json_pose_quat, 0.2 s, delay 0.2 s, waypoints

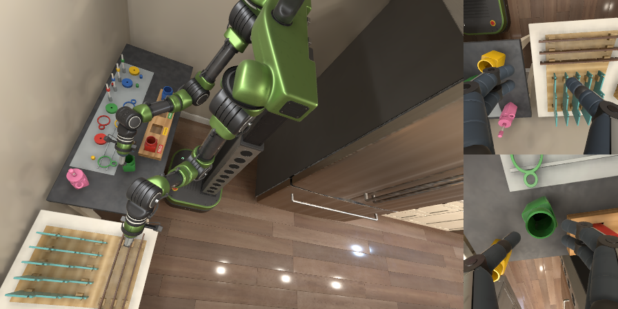R 422 251 980, 0 -2 -100, -3 -100 2, 55, tips 0 -37 145, 12 36 147, -12 36 146. L 277 563 1121, 0 0 -100, 14 99 0, 70, tips 0 44 146, 12 -43 147, -12 -43 147. Base. Camera 213 655 2012, -24 -46 -85, -94 -13 33
{"right": {"position": [0.422, 0.251, 0.980], "rotation": [0.011, 1.000, -0.014, -0.002], "gripper": 0.055, "thumb": [0.000, -0.037, 0.145], "index": [0.012, 0.036, 0.147], "middle": [-0.012, 0.036, 0.146]}, "left": {"position": [0.277, 0.563, 1.121], "rotation": [0.001, -0.069, -0.998, -0.001], "gripper": 0.070, "thumb": [0.000, 0.044, 0.146], "index": [0.012, -0.043, 0.147], "middle": [-0.012, -0.043, 0.147]}, "base": [0.000, 0.000, 0.000]}

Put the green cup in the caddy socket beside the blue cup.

{"right": {"position": [0.423, 0.251, 0.941], "rotation": [0.014, 1.000, -0.018, -0.002], "gripper": 0.056, "middle": [-0.012, 0.035, 0.147]}, "left": {"position": [0.278, 0.563, 1.121], "rotation": [0.001, -0.069, -0.998, -0.002]}}
